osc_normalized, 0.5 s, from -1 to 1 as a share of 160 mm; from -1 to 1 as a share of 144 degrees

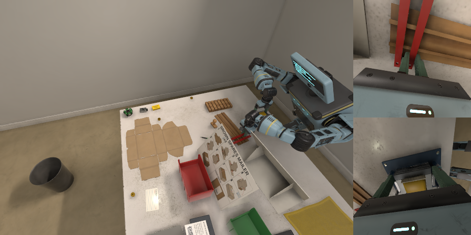R 395 -112 65, 0 0 -100, -99 -11 0, 100. L 593 54 24, 0 -1 -100, 27 -96 1, 15. Base. Camera 1188 733 1107, -7 -65 -75, -99 15 -3

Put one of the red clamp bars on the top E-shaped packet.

[0.015, -0.051, 0.354, 0.000, 0.000, 0.000, -0.82, -0.011, -0.001, 0.110, 0.000, 0.000, 0.000, 1.00, 0.000, 0.000, 0.000]
